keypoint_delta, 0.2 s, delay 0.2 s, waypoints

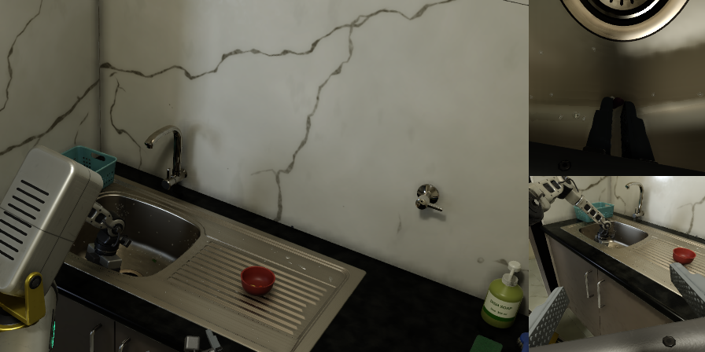R -64 941 1001, -26 22 94, 91 -26 32, 110. L -355 1320 1624, -17 97 -19, 68 -2 -73, 11. Camera 2021, 5 48 87, 99 -10 0

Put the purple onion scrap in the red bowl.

R500500500 L532420489511503515519504509
